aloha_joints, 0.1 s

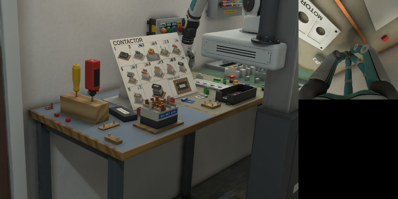R joints 27 56 91 6 27 -30, 603 -267 55, 14 -2 -99, 99 -5 14, 4, tips 0 -7 146, 21 -7 146, 7 10 145, -6 10 145, -21 -7 146. Torso joints 784. Base. Camera -649 1371 548, 64 -71 -30, -73 -68 4
[0.476, 0.969, 1.580, 0.103, 0.464, -0.518, 0.03, 0.000, -0.007, 0.146, 0.021, -0.007, 0.146, 0.007, 0.010, 0.145, -0.006, 0.010, 0.145, -0.021, -0.007, 0.146, 0.784, 0.000, 0.000, 0.000]

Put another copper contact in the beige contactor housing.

[0.477, 0.966, 1.580, 0.101, 0.468, -0.518, 0.00, 0.000, -0.002, 0.143, 0.036, -0.012, 0.150, 0.005, 0.007, 0.143, -0.005, 0.007, 0.143, -0.036, -0.012, 0.150, 0.784, 0.000, 0.000, 0.000]
